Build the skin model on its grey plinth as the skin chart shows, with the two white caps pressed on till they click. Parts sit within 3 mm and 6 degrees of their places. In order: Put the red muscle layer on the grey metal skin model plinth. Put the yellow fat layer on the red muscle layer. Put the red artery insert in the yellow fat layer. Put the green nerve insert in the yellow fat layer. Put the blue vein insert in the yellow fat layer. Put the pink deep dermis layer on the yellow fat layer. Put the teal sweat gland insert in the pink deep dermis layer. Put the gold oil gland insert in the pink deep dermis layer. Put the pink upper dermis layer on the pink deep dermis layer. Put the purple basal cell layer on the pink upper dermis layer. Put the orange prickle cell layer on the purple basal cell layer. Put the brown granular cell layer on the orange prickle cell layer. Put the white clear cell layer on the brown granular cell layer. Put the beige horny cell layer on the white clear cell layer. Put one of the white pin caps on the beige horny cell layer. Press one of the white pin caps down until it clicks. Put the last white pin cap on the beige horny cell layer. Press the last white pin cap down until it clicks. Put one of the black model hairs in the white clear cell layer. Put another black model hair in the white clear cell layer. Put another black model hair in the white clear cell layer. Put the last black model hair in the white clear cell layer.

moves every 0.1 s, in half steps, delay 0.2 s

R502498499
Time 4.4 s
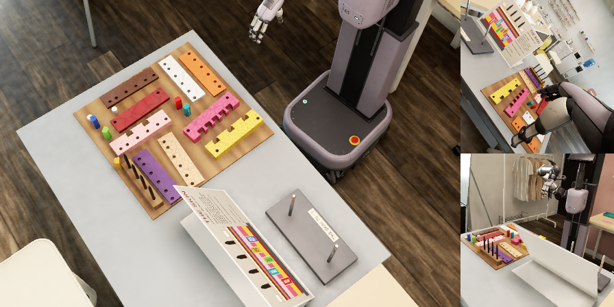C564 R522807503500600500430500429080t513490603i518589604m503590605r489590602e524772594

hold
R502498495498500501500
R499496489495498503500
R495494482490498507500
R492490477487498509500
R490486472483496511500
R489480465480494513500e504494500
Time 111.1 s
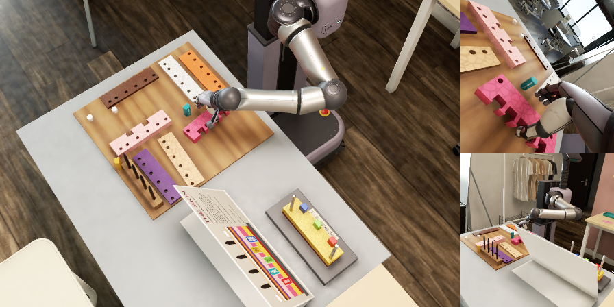C564 R474876475500600500430500572064t512501604i517578605m504577605r490578602e567831463

R502538504
R502532504
R503522501
hold
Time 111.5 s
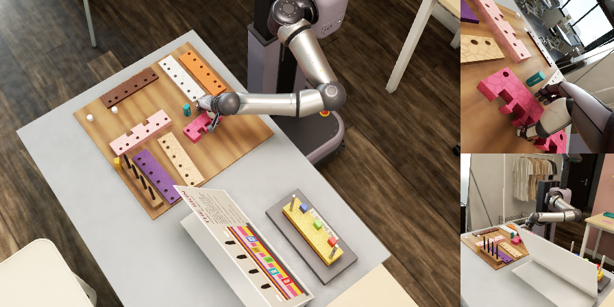C564 R474883476500600500430500571064t512501604i517578605m504577605r490578602e567833463

hold
Rt500506500i500496500m500496500r500495500
Ri500489500m500489500r500489500
Rt500506500m500493500r500494500
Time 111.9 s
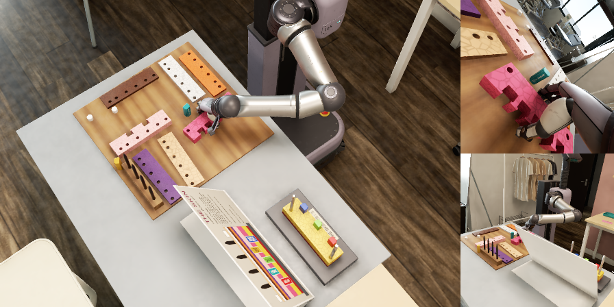C564 R474886475500600500430500572064t512501604i517578605m504577605r490578602e567834463

Rt500506500i500496500m500495500r500495500
Rt501508500m500500499r500499500
Rt501520498i500493499m500496499r500498500
Rt502531495i500485498m500493499r500496500
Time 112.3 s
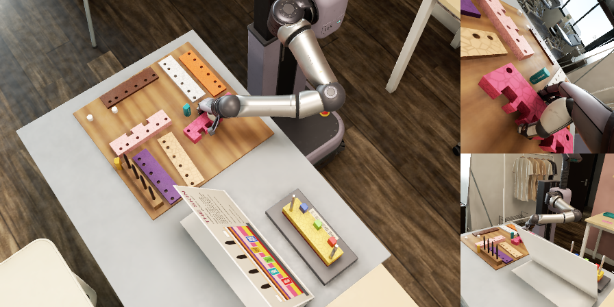C564 R474886475500600500430500571052t512505604i517570605m504570605r490570602e567834463

Rt502533494i500483498m500491499
Rt502533492i500481497m500489498r500495500
Rt502532492
Rt502531493
Rt501529494i499483498
Rt501527495i499484498m500491499
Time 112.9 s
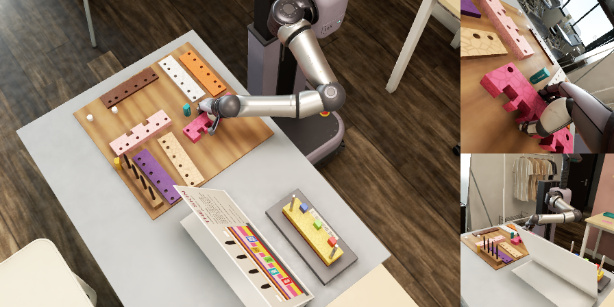C564 R474886475500600500430500571049t513508605i518570605m503570605r490570602e567834463

Rt501524496i500486499m500492499r500496500
R501494502t500521497i500488499m500493499r500497500e498504501
R501466502t500519497i500489499e499492498
R502434499e503476496
R510398493e507456496
R517376484t500523497i500487499e511450499
R530372471t500525496i500486498m501492499e523450506
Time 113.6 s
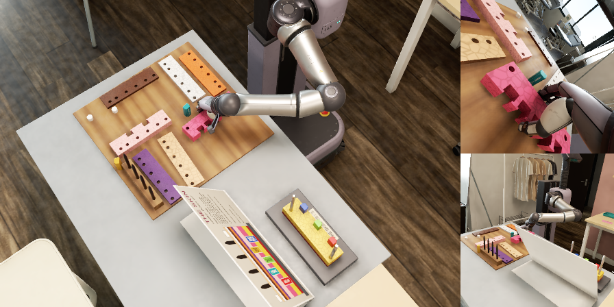C564 R474882475500600500430500571050t513508604i517570605m503570605r489570602e567833463

R541378458502500499500r500496499e528454510
R550400449502492499500t500526495i500485498e533460516
R553420445502482499500e539468523
R551442446502470499500t500525496i499486499e541478526
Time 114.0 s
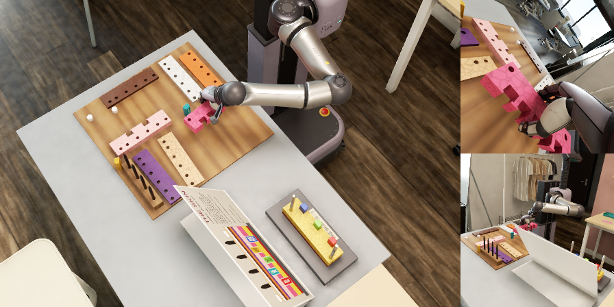C564 R479861470500600500430500571049t512508604i518570605m504570605r489570602e571824464

R551458446502462499500
R557468441502456499500
R568470431502454499500
R579470418502454499500e544488540
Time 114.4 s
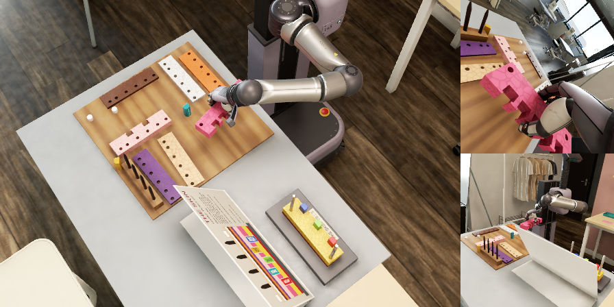C564 R486850462500600501422500563049t512508604i517570605m504570605r489570602e578820468

R588472409502454499500e537496537
R591474403500456500500
R593476402500456500500
R593476402502456499500
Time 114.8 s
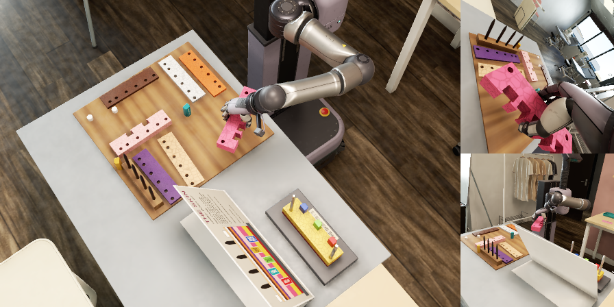C564 R500844446500600503406499535049t512508604i517570606m504570605r489570602e586817475

R592474404502456499500e513488516
R592474404502456499500e503486505
R594474403502456499500e497486499
R593474402501456497500e493484495
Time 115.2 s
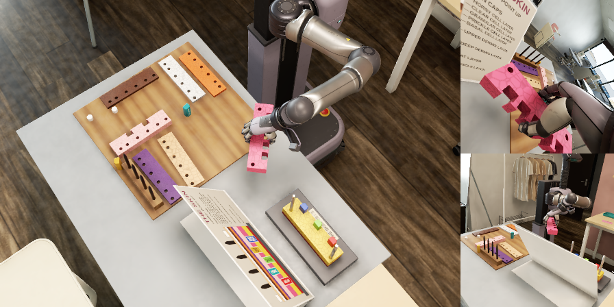C564 R514841430499600504401499512049t512508604i517570606m504570605r489570602e590815480

R591472403499456498500
R592474404499456498500
R592476404500456500500
R592474404502456499500e463478468
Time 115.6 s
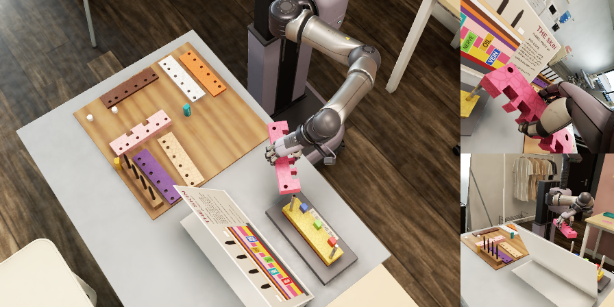C564 R533836410499600505402500482049t512508604i517570606m504570605r489570602e589813479

R588474404502456499500e451480462
R576480417501458497500e450482461
R562488433499462498500
R546504451499474498500
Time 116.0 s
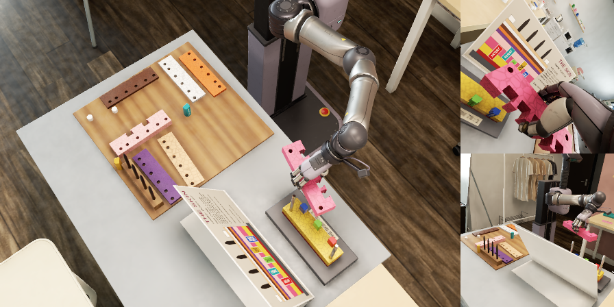C564 R549833393497600506410500456049t512508604i517570606m504570605r489570602e583809474

R534520466
R518522482
hold
hold
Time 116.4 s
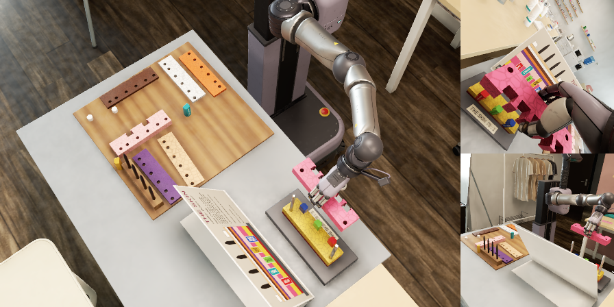C564 R559833382497600506419501441049t512508604i517570606m504570605r489570602e576807468

hold
hold
R501496502
hold
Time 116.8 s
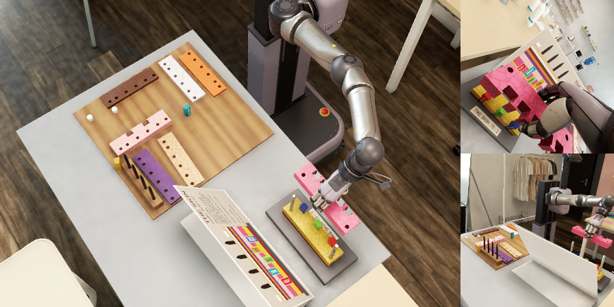C564 R559835381497600505419501441049t512508604i517570606m504570605r489570602e575808467

B502496500
B506486500
B510475501
B510473501
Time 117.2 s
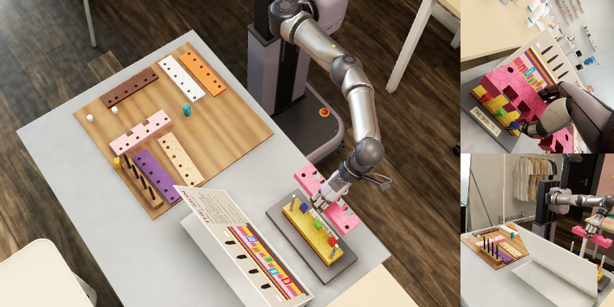C564 R559835380497600505419501441049t512508604i517570606m504570605r489570602e574808467

B507482500
hold
hold
R507488514
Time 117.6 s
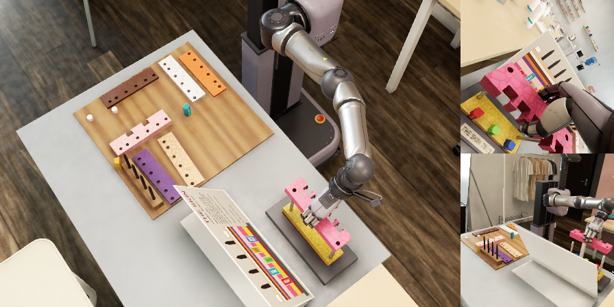C564 R552836370498600506419502441049t512508604i517570606m504570605r489570602e569808458

hold
hold
Ri500486498m499492499r501496500
hold
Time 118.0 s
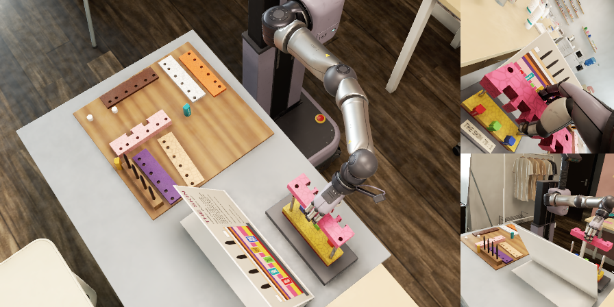C564 R554835372497600505419501441049t512508604i517570606m504570605r489570602e569808458

hold
hold
hold
R503508505t500524496i500487498
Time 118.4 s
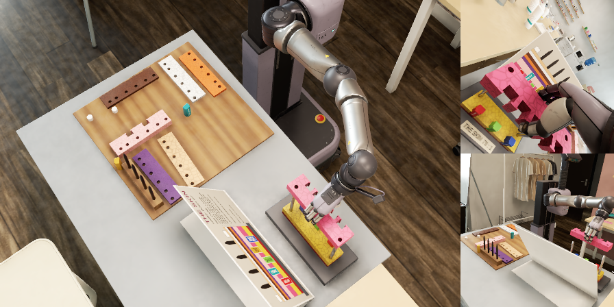C564 R554835372497600505419501441049t512508604i517570605m503570606r490570602e569808458

R505518506498498501500
R506524508
R503520505
R501512506t500523497i500488499m500493499
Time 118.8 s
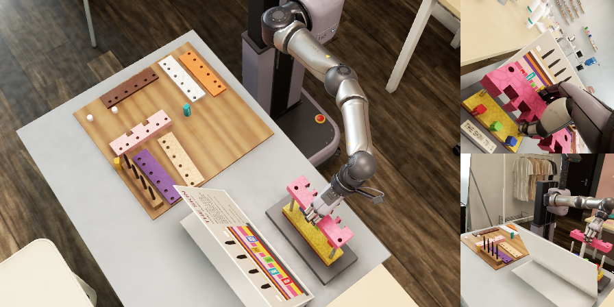C564 R554837372497600505420500440049t512508604i517570605m503570606r490570602e570809459

R500504504501500502500
hold
hold
Rt500524496i500487499
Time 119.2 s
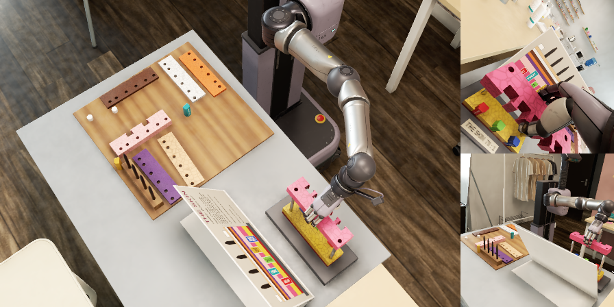C564 R555840372496600505420500440050t512507605i517570605m503570606r490570602e572810460

Rt500525496
Rt500526495i500486498m501492498
Rt500527495i500485498
hold
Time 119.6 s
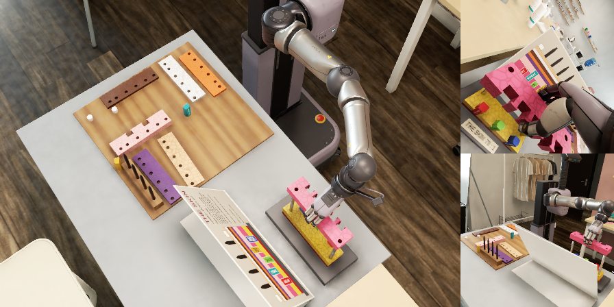C564 R555840372496600505420500440049t512508605i517570605m503570606r490570602e572810460

hold
R499494503
hold
hold
R500496504t500526496i500487499
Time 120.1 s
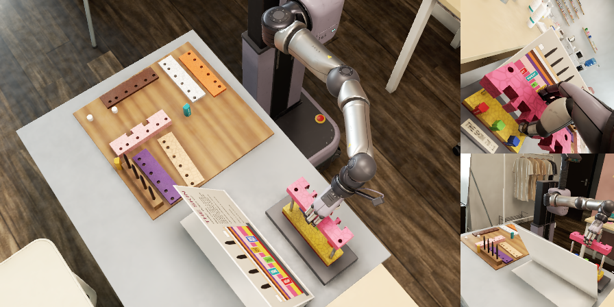C564 R555840372496600505420500440049t512508605i517569605m503570605r490570602e572810460

hold
hold
R499506503496500497500
R497516504495502496500
R497520504495502496500
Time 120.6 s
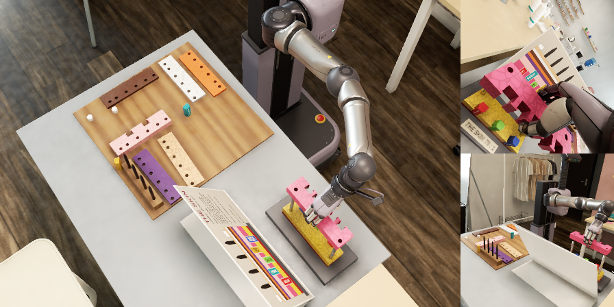C564 R555840372496600505420500440049t512508605i518569606m503570605r490570602e572810460

R500516504t501527495i500486498
R500512504
R500510504
hold
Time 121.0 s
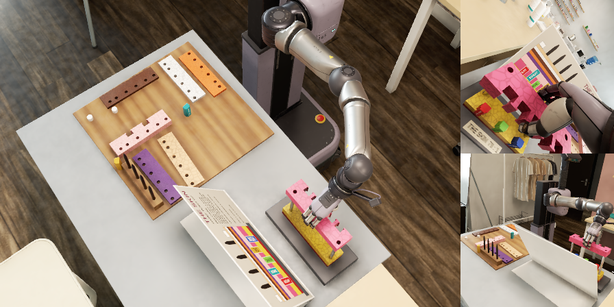C564 R554844372499600503419500441049t512508605i518569605m503570605r490570602e574812461

hold
R502496504
hold
hold
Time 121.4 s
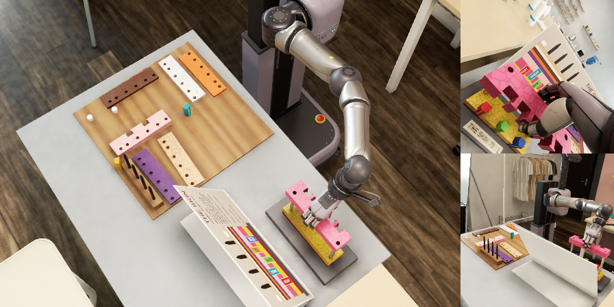C564 R554845372499600503419500441049t512508605i518569605m503570605r490570602e574813461

R501510502t501525496
R501528502
R501552502
R501570502e506542503
R502576504
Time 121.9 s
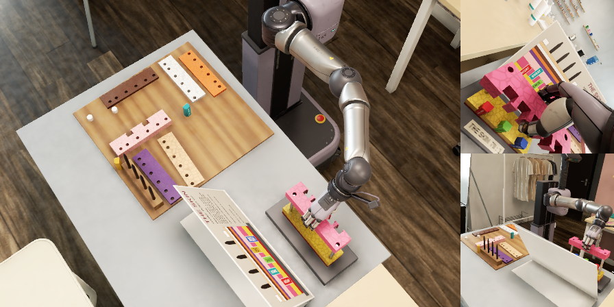C564 R554847372498600503419500441049t512508605i518569605m503570605r490570602e574814461

R502568504
R502548504
R500530504
R500518504
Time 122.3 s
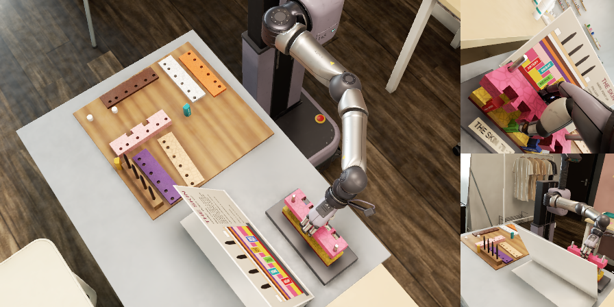C564 R554862372498600503419500441049t512508605i518569605m503570605r490570602e575821462

R501514502
R501518502
R501526502
R502528504
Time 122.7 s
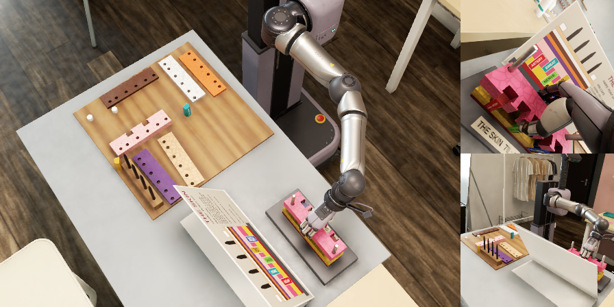C564 R554866372498600503419500441049t512508605i518569605m503570605r490570602e576823462

R502526504
R502514504
hold
hold
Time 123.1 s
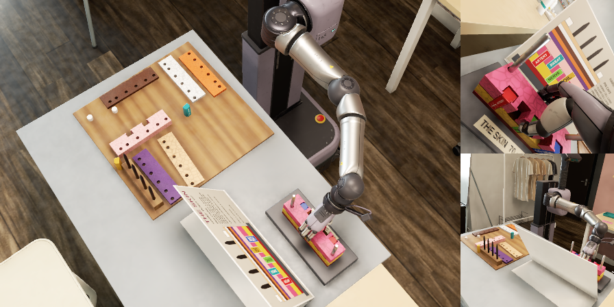C564 R554871372498600503419500441049t512508605i518569605m503570605r490570602e575825462

Rt501519497i499490499m500494499r500497500
Rt500507500i500497500m500498500r500499500
Rt500499500i500501500m500501500r500501500
Rt500498500i500502500m500502500r500502500
Rt500497500i500503500m500503500r500503500
Rt500496500i500504500m500504500r500504500
R499498503t500494500i500506500m500506500r500506500
Rt500496500i500504500m500504500r500504500
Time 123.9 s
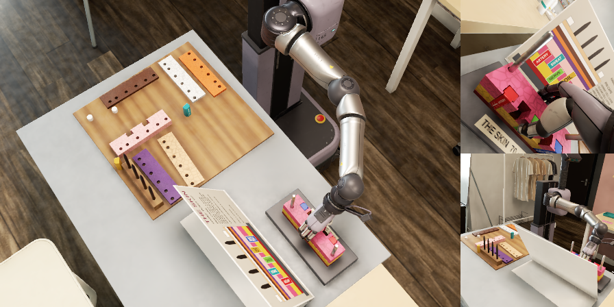C564 R555872372498600503419500441055t512505605i518573605m503573605r490573602e575826462

Rt501499500
hold
hold
R500468504
R496438509t500504500i500496500m500496500r500497500
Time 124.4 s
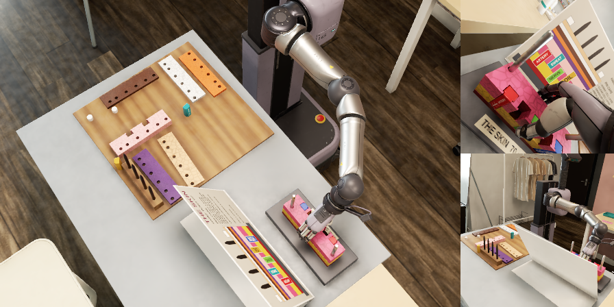C564 R554872372498600503419500441064t513501605i518578605m503578605r490578602e575826462

R480420526500504500500t500511500i500489500m500488500r500489500e521472518
R461428545500510500500t500511500i500489500m500488500r500489500e531476529
R444454565500520500500t500511500i500489500m500488500r500489500
R433478576498530501500t500509500i500495500m500495500r500495500
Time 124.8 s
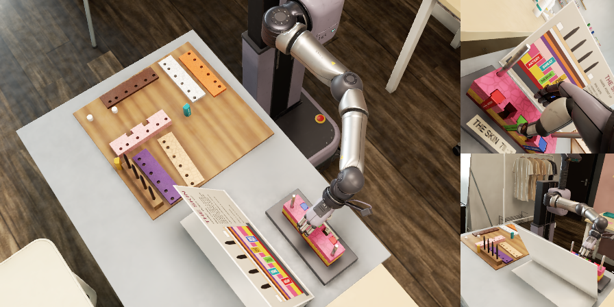C564 R552862375498600503419500442050t513507605i518570606m503570606r490571602e577822463

R424498587498534501500t500503500i500495500m500496500r500495500
R417504596500536500500t500503500m500498500e529512534
R412506600501536502500t500502499i500497499m500498499
R409506602501536502500t500509498i500494499m500496499e517538525
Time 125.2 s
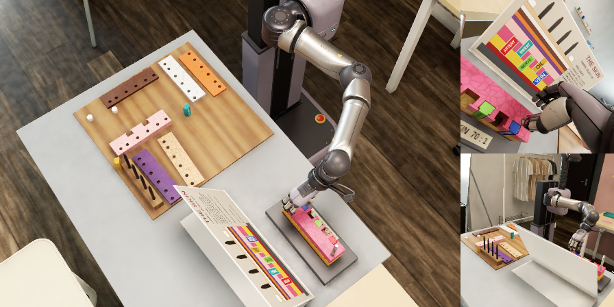C564 R540859388499600502410500456033t513516605i518562606m503562605r490563602e583820469

R411506601501536502500t500501500i500499500m500499500e507562517
R411508601500536500500i500501501e497578511
R412506600500536500500e492566506
R412508598498536501500m500501500e488546499
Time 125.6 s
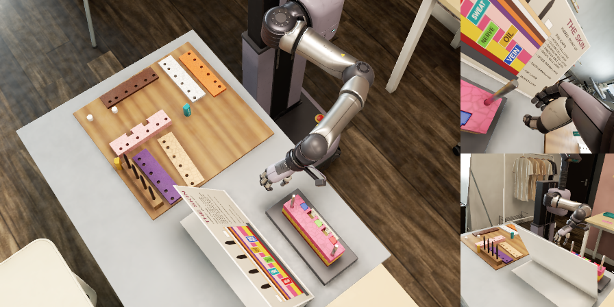C564 R524860405499600502403500477026t513521604i518558605m503559605r490561602e587826474

R412506598501534502500e492528497
R412506600501534502500e488516490
R411506601501536502500e484512483
R411506601500536500500e479514477
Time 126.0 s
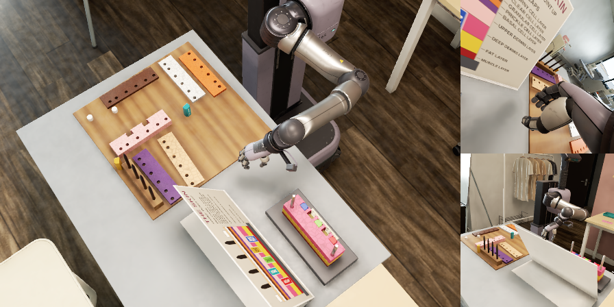C564 R509861423500600501400500498029t513519605i518560606m503560605r490561602e586835475

R410506599500536500500e470512468
R412506598500536500500e462508461
R412506598499536503500
R412506600499534503500
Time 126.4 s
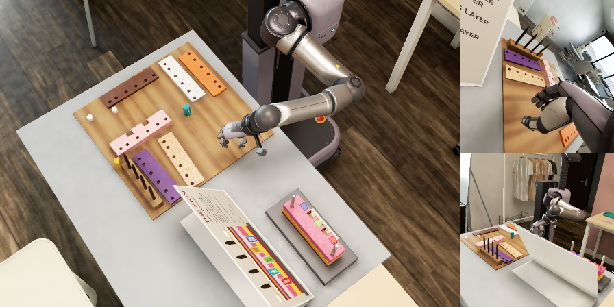C564 R493863440500600501402500520029t513518605i518560606m503561605r490561602e582837471

R412506600498534501500
R412506600500534500500
R412506600500536500500e416500443
R412506600501536502500e400504446
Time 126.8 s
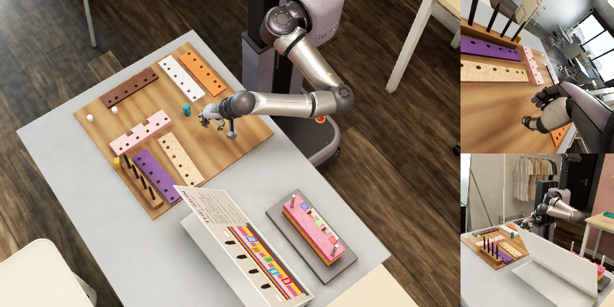C564 R479864456500600500408500538029t513518605i518560606m503561605r490561602e573837463

R415506596501534502500e394504452
R422506588498532501500e395502460
R442514566498524501500
R464522544
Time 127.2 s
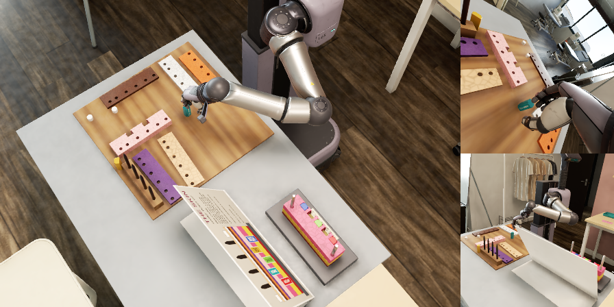C564 R464865473500600500418500557029t513518605i518560606m503561605r490561602e557837453

R484520522501506502500
hold
hold
hold
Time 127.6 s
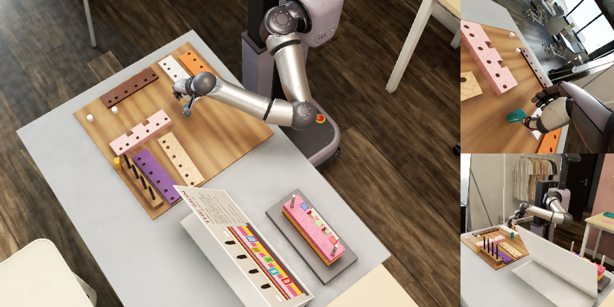C564 R455869483500600500425500566029t513518605i518560606m503561605r490561602e546837449

hold
hold
R502498499
R504500498
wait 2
R501498502
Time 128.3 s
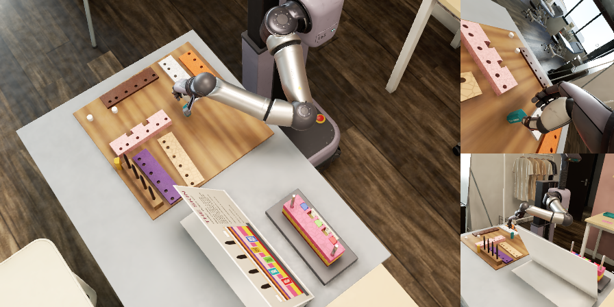C564 R455869482500600500425500566029t513518605i518560606m503561605r490561602e546838450

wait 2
R502522504500502500500
R505544504499504498500
R505558504e504520507
R502552504e506526508
